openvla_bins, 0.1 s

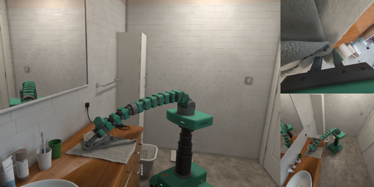R -344 332 1205, -68 63 -37, 36 -15 -92, 31. Camera 799, 3 -98 -20

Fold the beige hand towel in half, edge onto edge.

132 121 129 128 128 128 75
